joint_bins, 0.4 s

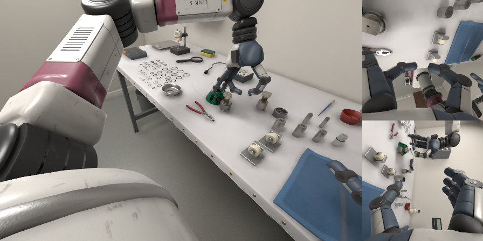R joints 130 52 69 140 -18 26 -68, 538 17 199, 48 88 -6, 2 5 100, 90, tips 0 -54 145, 23 53 146, 0 53 147, -23 53 147. L joints 142 53 68 89 126 84 -53, 623 268 137, -4 -36 -93, 9 -93 35, 20, tips 0 20 129, 23 -101 131, 0 -18 131, -23 -102 129. Torso joints 94. Camera 230 67 384, 45 60 -66, 80 -60 0

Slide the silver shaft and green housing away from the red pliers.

128 128 128 128 128 128 128 182 128 128 128 128 128 128 128 128 128 128 128 128 114 113 140 111 138 135 73 40 128 128 128 128 128 128 128 128 128 128 128 128 128
